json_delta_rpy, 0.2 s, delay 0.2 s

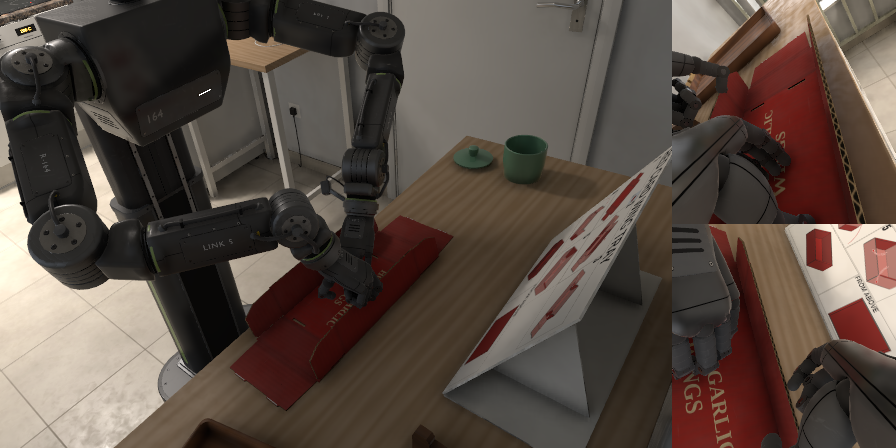R 546 -59 62, -14 -11 -98, 77 62 -18, 27, tips 13 11 90, 13 65 92, 5 36 62, -8 34 55, -18 33 50. L 475 32 15, 0 0 -100, -39 92 0, 45, tips 13 -10 104, 17 -68 105, 3 -67 105, -10 -68 102, -23 -69 92. Base. Camera 956 -490 682, -55 57 -61, 77 63 -10

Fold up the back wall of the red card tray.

{"right": {"position": {"x": -29.6, "y": -19.5, "z": 3.3}, "rotation": {"roll": 1.3, "pitch": -2.4, "yaw": -5.1}, "grip": 0.35, "index": {"index_x": 0.1, "index_y": 2.3, "index_z": 0.5}}, "left": {"position": {"x": 0.0, "y": 0.6, "z": 17.7}, "grip": 0.48, "thumb": {"thumb_x": -0.2, "thumb_y": -1.3, "thumb_z": 0.5}, "index": {"index_x": 1.0, "index_y": 0.3, "index_z": 0.9}}, "base": {"forward": -0.3, "left": -0.1, "turn_left": 0.0}}
